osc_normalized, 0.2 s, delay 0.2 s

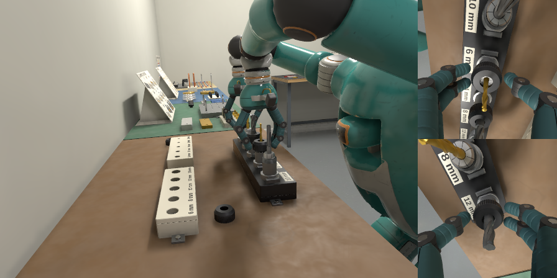R 369 -276 964, 0 0 -100, 95 -32 0, 45, tips 0 -32 145, 12 31 146, -12 30 147. L 373 -41 962, -2 0 -100, 100 9 -2, 45, tips 0 32 145, 12 -31 146, -12 -31 147. Base. Camera 541 636 1175, -6 -96 -27, -99 8 -7

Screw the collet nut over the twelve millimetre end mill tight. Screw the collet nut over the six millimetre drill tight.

[0.002, -0.003, -0.001, 0.000, 0.000, 0.583, 0.44, 0.000, 0.016, 0.000, 0.000, -0.016, 0.000, 0.000, -0.016, 0.000, 0.000, 0.007, 0.000, 0.001, -0.006, 0.584, 0.44, 0.000, -0.016, 0.000, 0.000, 0.016, 0.000, 0.000, 0.016, 0.000, 0.000, 0.000, 0.000]
